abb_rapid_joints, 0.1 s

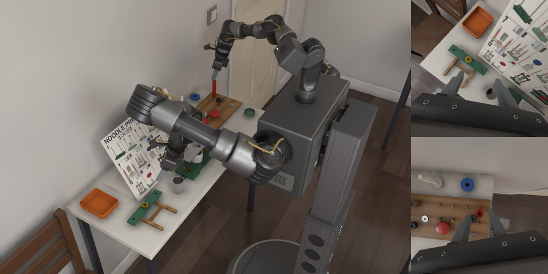R joints 99 40 -125 55 -54 21 -85, 676 -487 142, 24 7 -97, 30 -95 0, 40. L joints 117 18 -132 133 -67 -20 44, 476 240 183, 39 19 -90, 44 -90 0, 68. Torso joints 743. Base. Camera -260 1092 1322, 40 -64 -66, -85 -53 -1
T_ROB_R: MoveAbsJ [99.0,40.4,-125.2,55.3,-53.6,21.3,-84.9], vmax, fine, tool0;
T_ROB_R: g_MoveTo 39.8;
T_ROB_L: MoveAbsJ [116.7,18.2,-131.5,132.8,-67.2,-20.3,44.0], vmax, fine, tool0;
T_ROB_L: g_MoveTo 68.0;
Set_torso [742.9];
Set_base [0.0,0.0,0.0];

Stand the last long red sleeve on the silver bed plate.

T_ROB_R: MoveAbsJ [98.0,40.2,-125.0,55.0,-52.8,21.0,-84.7], vmax, fine, tool0;
